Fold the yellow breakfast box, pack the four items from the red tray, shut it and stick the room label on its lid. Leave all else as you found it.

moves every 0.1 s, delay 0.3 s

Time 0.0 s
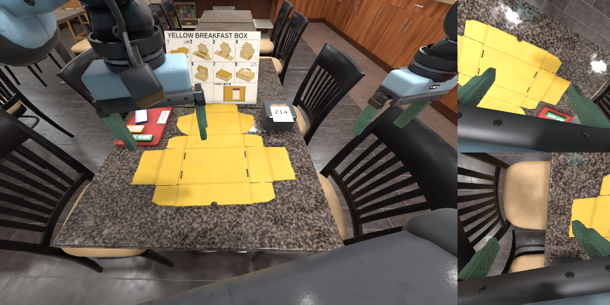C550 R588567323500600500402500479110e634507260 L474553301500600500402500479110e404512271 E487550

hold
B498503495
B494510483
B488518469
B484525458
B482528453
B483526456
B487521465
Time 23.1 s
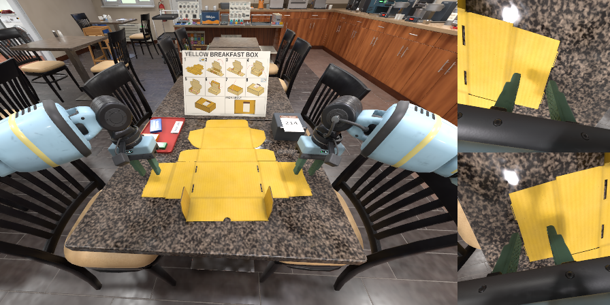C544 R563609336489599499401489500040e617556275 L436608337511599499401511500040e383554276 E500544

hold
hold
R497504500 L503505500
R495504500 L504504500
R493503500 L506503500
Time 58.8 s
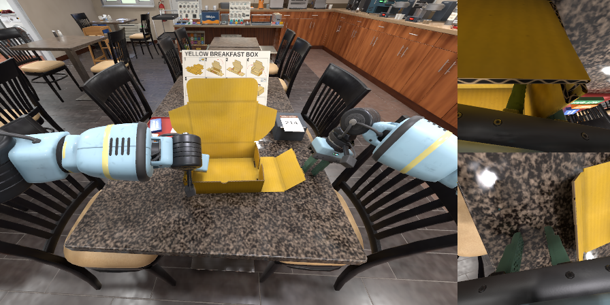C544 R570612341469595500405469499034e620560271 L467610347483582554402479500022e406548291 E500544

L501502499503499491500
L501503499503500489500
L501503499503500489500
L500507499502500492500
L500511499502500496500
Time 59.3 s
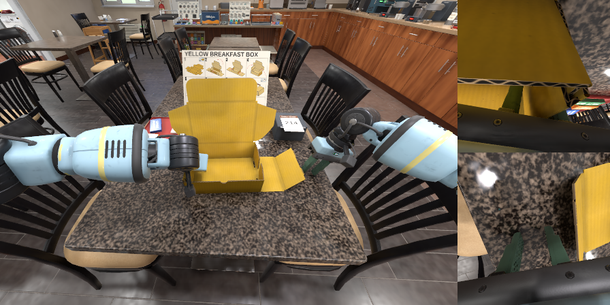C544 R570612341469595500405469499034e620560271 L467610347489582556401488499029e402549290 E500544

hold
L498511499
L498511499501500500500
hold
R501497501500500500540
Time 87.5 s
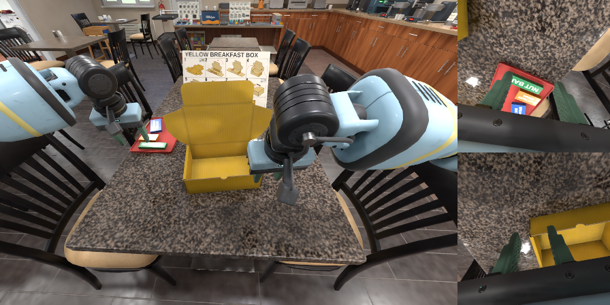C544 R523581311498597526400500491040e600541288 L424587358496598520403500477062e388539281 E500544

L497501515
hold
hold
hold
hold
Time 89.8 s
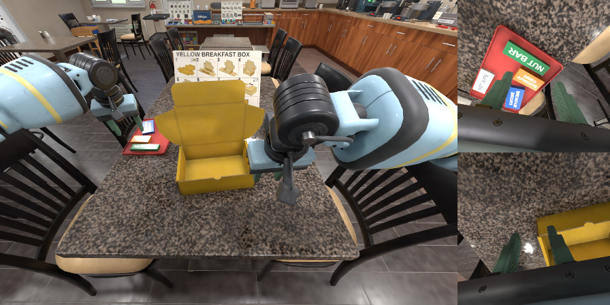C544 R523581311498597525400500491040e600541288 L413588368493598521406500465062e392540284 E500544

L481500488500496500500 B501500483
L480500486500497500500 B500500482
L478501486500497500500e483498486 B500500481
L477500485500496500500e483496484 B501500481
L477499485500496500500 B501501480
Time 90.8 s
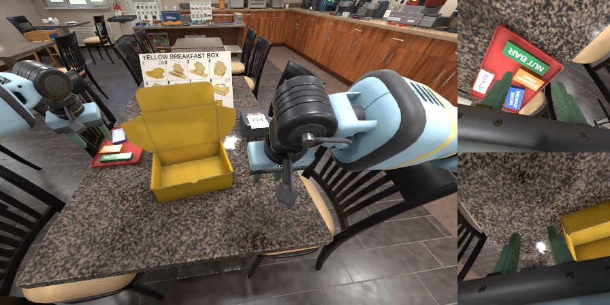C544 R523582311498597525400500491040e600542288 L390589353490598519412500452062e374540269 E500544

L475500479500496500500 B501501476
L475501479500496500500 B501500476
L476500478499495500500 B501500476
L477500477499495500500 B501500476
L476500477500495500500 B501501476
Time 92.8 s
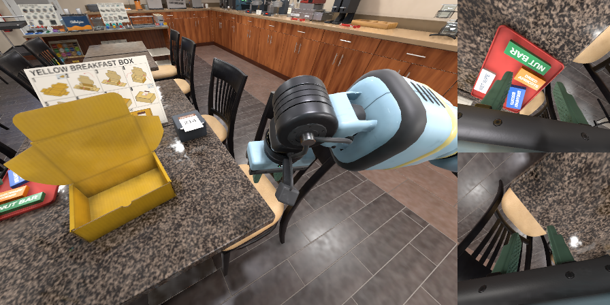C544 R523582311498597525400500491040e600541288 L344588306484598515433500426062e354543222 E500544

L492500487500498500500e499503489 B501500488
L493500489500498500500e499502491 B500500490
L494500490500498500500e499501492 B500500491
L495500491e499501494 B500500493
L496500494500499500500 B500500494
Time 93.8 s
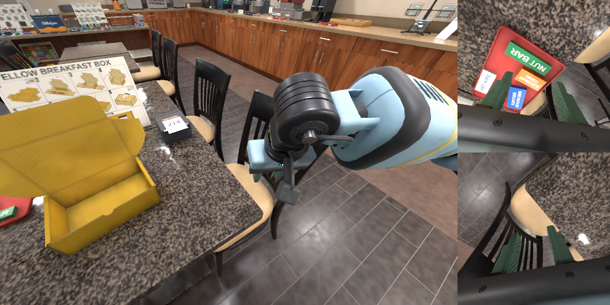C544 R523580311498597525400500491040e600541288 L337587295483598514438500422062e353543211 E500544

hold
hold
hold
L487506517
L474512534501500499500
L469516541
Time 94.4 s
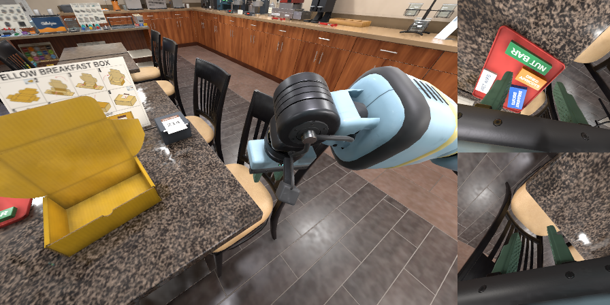C544 R523581311498597525400500491040e600541288 L337587295483598514438500422062e353543211 E500544

L469515540501500499500
L471513537
L473512534501500500500
L481509525501500500500
L491504512
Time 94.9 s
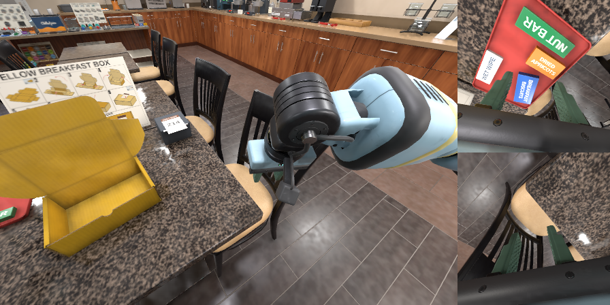C544 R523581311498597525400500491040e600541288 L324594313486598514438502422062e356543234 E500544

hold
hold
hold
L500500500
L499503500
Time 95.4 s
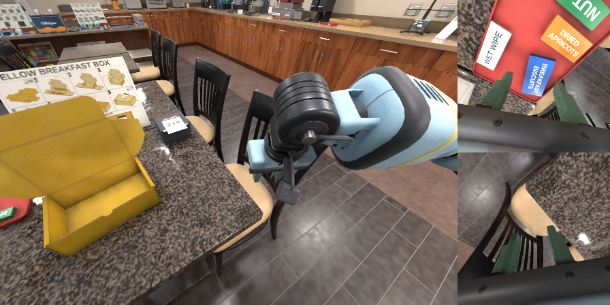C544 R523580311498597525400500491040e600541288 L317597321486598515438503422062e359544244 E500544

L493514501
L489525502
L490527502499500500500
L493523501
L496519500500500501500
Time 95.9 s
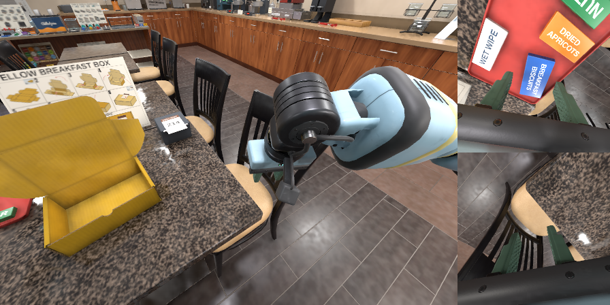C544 R523581311498597525400500491040e600541288 L315603322486598515438503422062e360546246 E500544

L499516499
L500509500
L500503501
hold
hold
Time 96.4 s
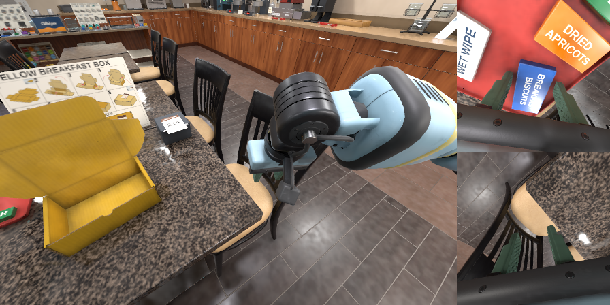C544 R523581311498597525400500491040e600541288 L313612322485598515438502422062e361550249 E500544

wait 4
L500499499500500500482
hold
L499500500
hold
L500496500
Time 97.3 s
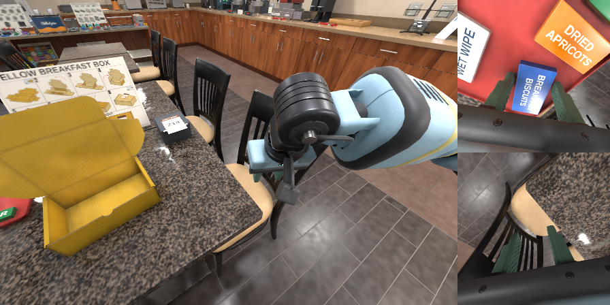C544 R523581311498597525400500491040e600541288 L313612322485598515438502422050e361550249 E500544

L501480500500500500493e497489499
L502464499
L507460492499501499500
L515466484498502498504
L525477473496503497500
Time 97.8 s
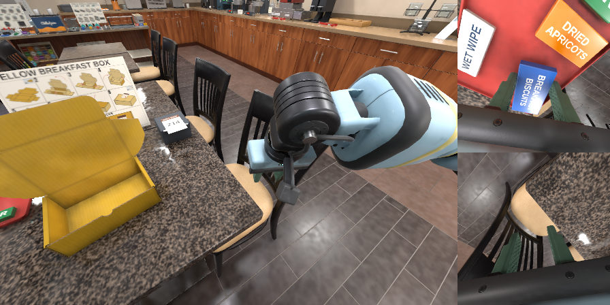C544 R523580311498597525400500491040e600541288 L313604322485598515438502422049e360546247 E500544

L534487464495504495500
L541491457494504494500
L545492453494505494500
L547493451493505493500
L548493451493505493500
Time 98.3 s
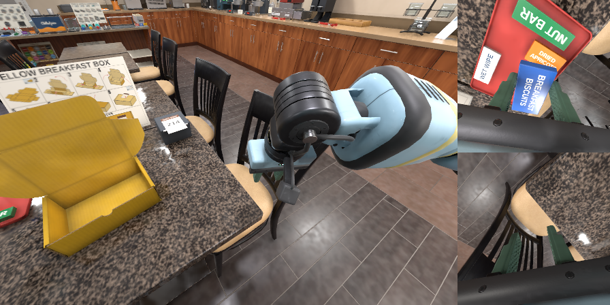C544 R523580311498597525400500491040e600541288 L328592306491599509433501425049e354543227 E500544

L548493452493505493500
L548492452493505493500e502502464
L548492460494505494500e503504473
L550494473494504495500
L552496494495503496500
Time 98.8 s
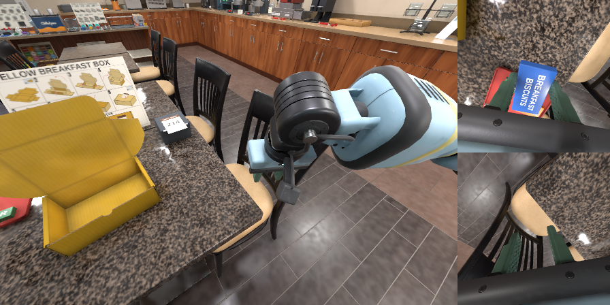C544 R523580311498597525400500491040e600541288 L353588279502600497427500432049e354543204 E500544

L552498515497502497500
L552500530
L553500540
L553501544502500501500
L553501544504500503500
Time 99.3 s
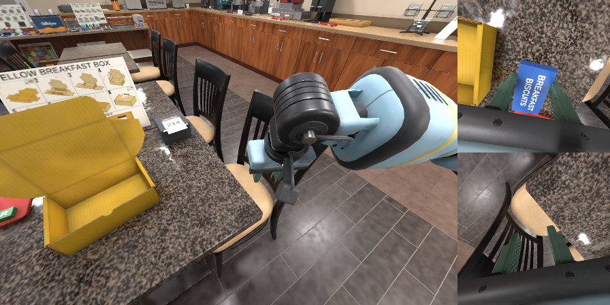C544 R523581311498597525400500491040e600541288 L381586279507599491423499436049e353542212 E500544

L552501543506500504500e513497559
L551501542506500504500e519495559
L549502541506500504500e524496557
L548504540506500504500e528498554
L537515530507500505500e523502539
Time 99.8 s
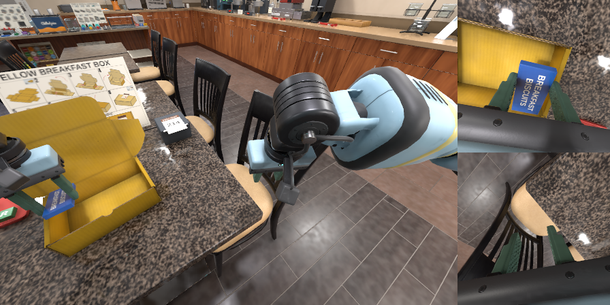C544 R523581311498597525400500491040e600541288 L410586303501600497423499436049e360541246 E500544

L523530517508500506500
L511541508509501507500
L504544502509501507500
L501539500507500504500
L500531499503500502500
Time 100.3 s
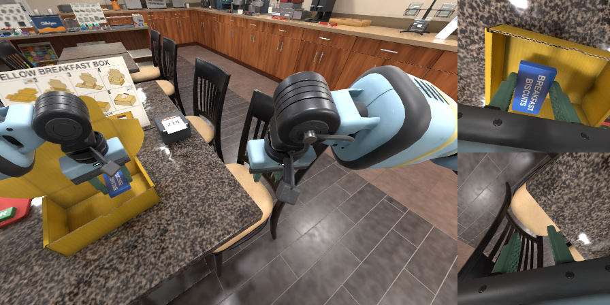C544 R523580311498597525400500491040e600541288 L427598316491599510423499436049e371544265 E500544

L499518499
hold
L499500500
L500500500
L500500500500500500515
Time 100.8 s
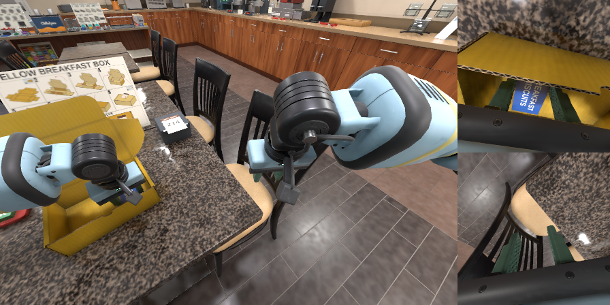C544 R523580311498597525400500491040e600541288 L427612316486598516423500436049e371550265 E500544

hold
hold
hold
L500499500
L499484502499500499500e498489499
L497465503
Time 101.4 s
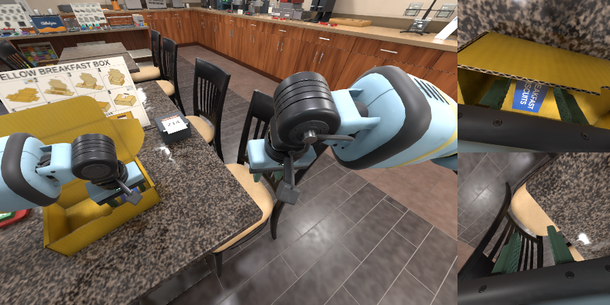C544 R523580311498597525400500491040e600541288 L427612316486598516423500436064e371550265 E500544

L491452507496500497500
L483448510493500494500
L472460499493500494500
L462477481494500496500
L455489468495500497500
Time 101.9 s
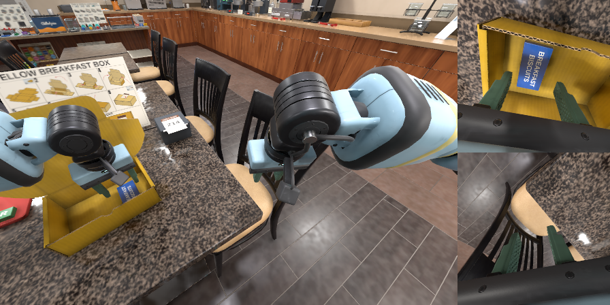C544 R523580311498597525400500491040e599541288 L423593319492599510423500436064e369542263 E500544

L452495462496500497500
L452499460497500497500
L451499459497500497500
L450499458497499498500
L450499458497499499500
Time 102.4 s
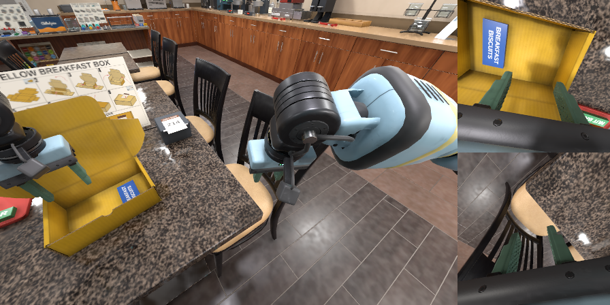C544 R523580311498597525400500491040e600541288 L399586303499600502423501436064e357542239 E500544

L450500459
Re500501500 L451501462499499500500e501504449
L452502472500492501500e503505463
L453504487500485503500e502504480
L455508505500476505500
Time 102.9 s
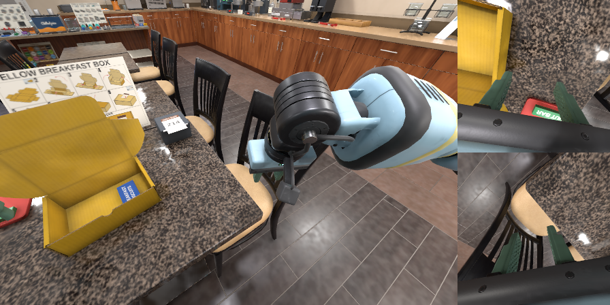C544 R523580311498597525400500491040e600541288 L372586281501600499424500435064e354543207 E500544

L458510522500467506500
L460512533501462507500
L461513538501459509500
L462513540501458509500
L463512541502458509500
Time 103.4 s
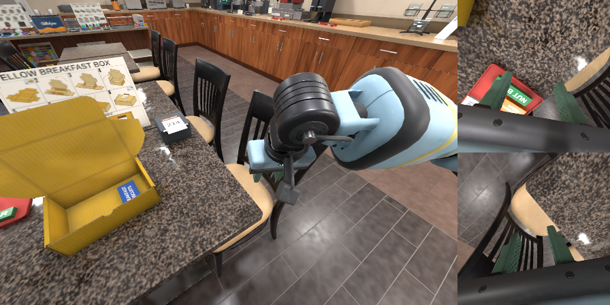C544 R523581311498597525400500491040e600541288 L348590285494600498464496407064e353543209 E500544

L464512539502460508500
L466511536502462508500
L476508527501471507500
L490504514501486504500
hold
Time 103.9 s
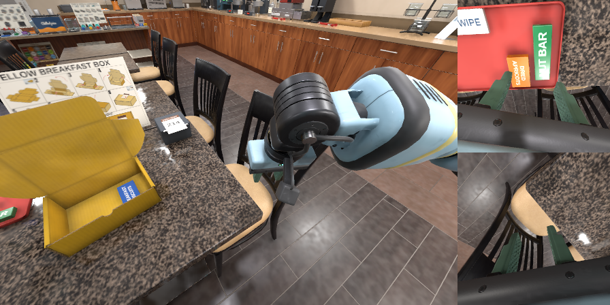C544 R523581311498597525400500491040e600541288 L327597305484598491540498408064e356544236 E500544

hold
hold
hold
hold
L500500502
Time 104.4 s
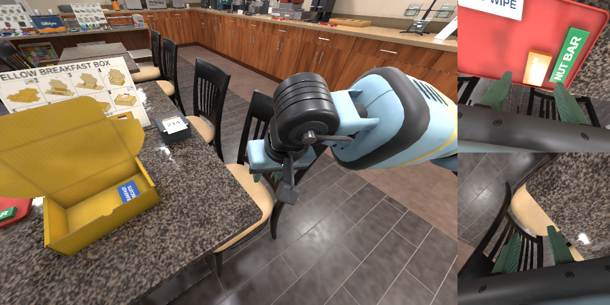C544 R523581311498597525400500491040e600541288 L325598309482598490551500414064e358544241 E500544

hold
hold
hold
L496513495500500500487
L492525491
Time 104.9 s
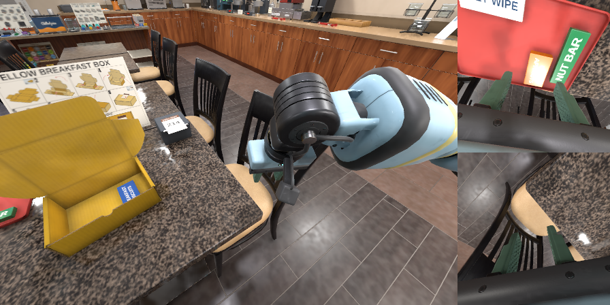C544 R523581311498597525400500491040e600541288 L324598309482598490551500414064e358544242 E500544

L492526491e498502495
L495522495
L498519498
L499517499
L499509500
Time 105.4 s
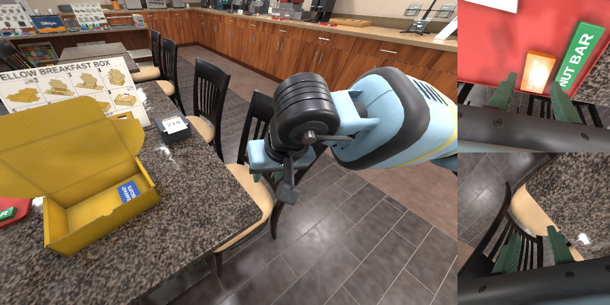C544 R523581311498597525400500491040e600541288 L322608306482598490551500414051e358546240 E500544

L499509500
hold
hold
L499504500
L499500500
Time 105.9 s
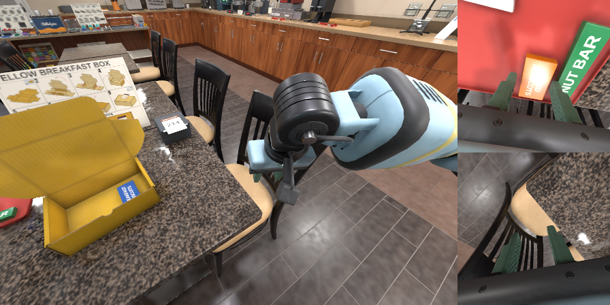C544 R523581311498597525400500491040e599541288 L321610306483598489551499414051e358547241 E500544

L499499501
L498500502
L499504502
L500508501
L500507500
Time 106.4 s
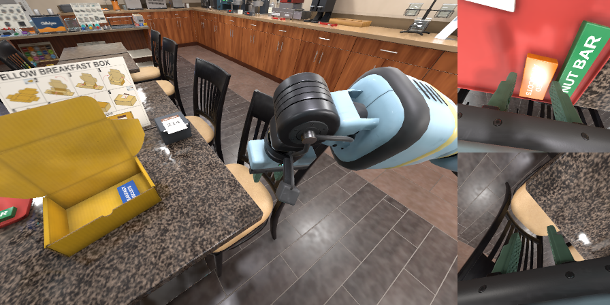C544 R523581311498597525400500491040e600541288 L321610306482598489551500414051e358547241 E500544

hold
hold
hold
hold
hold
L499499499
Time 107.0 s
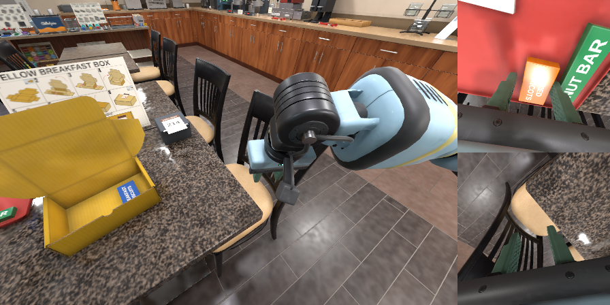C544 R523581311498597525400500491040e600541288 L321613307482598490551500414051e358547241 E500544

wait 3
L500500500500500500486
hold
hold
L500500500500500500493
L500491500
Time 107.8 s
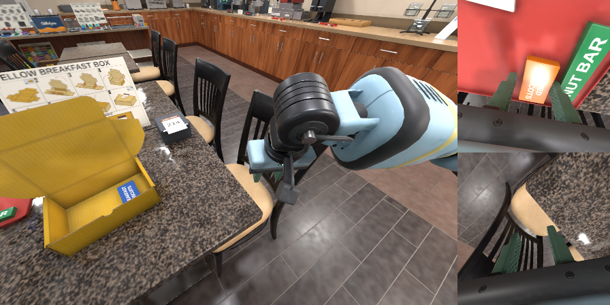C544 R523581311498597525400500491040e600541288 L321612306482598490551500414042e358547241 E500544

L500473500
L503462498500503499500
L509462493499508498500
L518470485499518497500
L529479475499529495500
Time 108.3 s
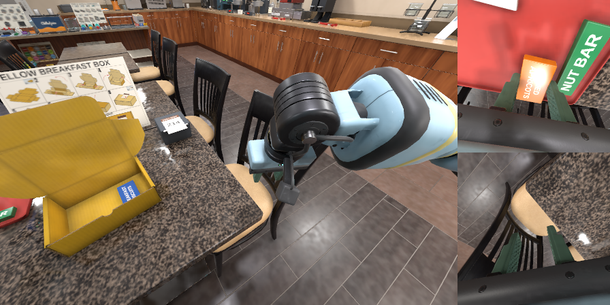C544 R523581311498597525400500491040e600541288 L321605306482598490550500414041e357545239 E500544

L537485468498536493500
L541489465498540492500
L543491464498542491500e497500454
L543491463498542491500e500503458
L544492467498540491500e502505465
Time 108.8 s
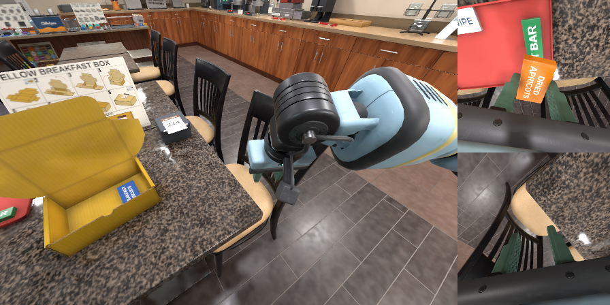C544 R523581311498597525400500491040e600541288 L335591294486599496504497400041e353542218 E500544

L546492474498537492500
L548494487498531494500
L550496504499522495500
L550498521499512497500
L550500534499505499500
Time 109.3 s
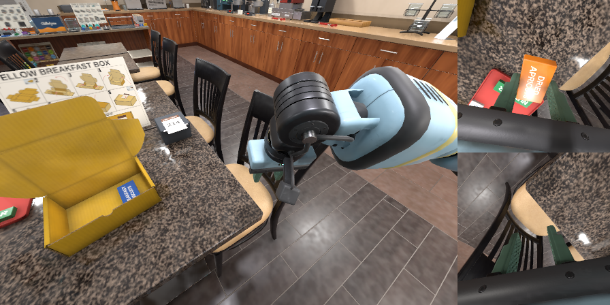C544 R523580311498597525400500491040e600541288 L359586277498600500435498424041e354544202 E500544

L551501541501502500500
L552501543503500502500
L550503541505500503500
L548506539506500504500e512498553
L538514530507500505500e513498542
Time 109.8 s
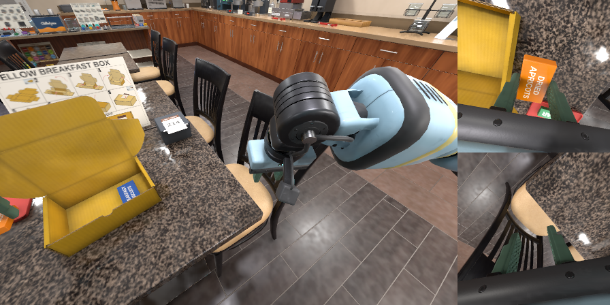C544 R523581311498597525400500491040e600541288 L387586292500600500423500436041e354542227 E500544

L523528517507500505500
L510539506507500505500
L503543501506500505500
L501539500504500503500
L500533499502501501500
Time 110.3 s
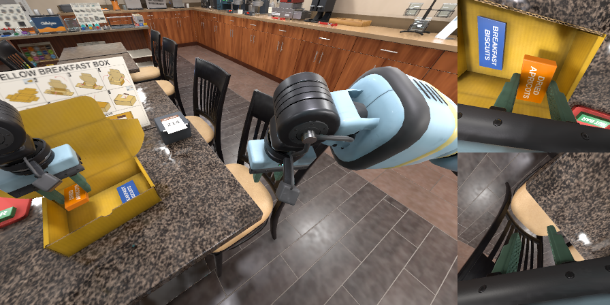C544 R523580311498597525400500491040e599541288 L406595308491599511424500435041e359543245 E500544

L500521499
L499509499
hold
L500500500
hold
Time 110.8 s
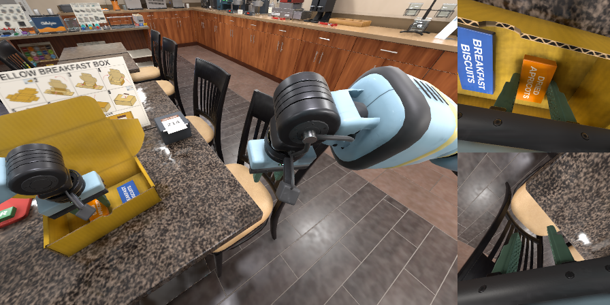C544 R523580311498597525400500491040e600541288 L407612308487598516423500436041e360548246 E500544

L500500500500500500515
hold
hold
hold
L500488500
L500468500499499499500
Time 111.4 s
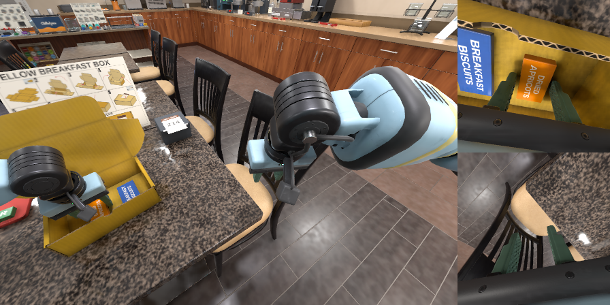C544 R523580311498597525400500491040e600541288 L407612308487598516423500436056e360548246 E500544

L497452500496499497500e498485497
L494445498493500495500e499482498
L483453489492500493500
L467473474492500493500
L453489463493500494500
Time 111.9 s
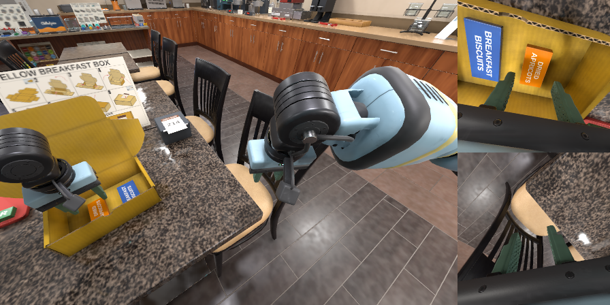C544 R523581311498597525400500491040e599541288 L406597308490599512424500435056e359543244 E500544

L448496458494500496500
L448499456496500497500
L449500457
L451501464499496501500e501504452
L454503475499488503500e502506467
